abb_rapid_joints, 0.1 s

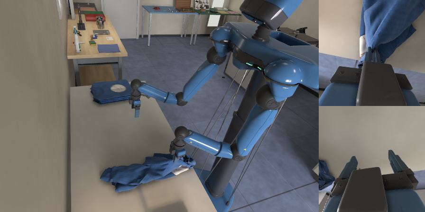R joints 21 19 92 0 -111 -21, 513 -380 141, 0 0 -100, 0 -100 0, 94. L joints -29 -3 110 0 -107 34, 372 55 89, 0 0 -100, 8 -100 0, 4. Torso joints 755. Base. Camera 806 724 1061, -32 -74 -60, -94 32 10
T_ROB_R: MoveAbsJ [20.8,18.9,91.6,0.0,-110.5,-20.8], vmax, fine, tool0;
T_ROB_R: g_MoveTo 94.0;
T_ROB_L: MoveAbsJ [-28.8,-3.0,110.0,0.1,-107.0,33.6], vmax, fine, tool0;
T_ROB_L: g_MoveTo 4.3;
Set_torso [755.0];
Set_base [0.0,0.0,0.0];

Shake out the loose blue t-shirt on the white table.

T_ROB_R: MoveAbsJ [20.8,18.9,91.7,0.0,-110.6,-20.8], vmax, fine, tool0;
T_ROB_L: MoveAbsJ [-25.0,-3.2,113.6,0.1,-110.4,38.2], vmax, fine, tool0;
T_ROB_L: g_MoveTo 2.8;
Set_base [-0.2,0.0,0.0];
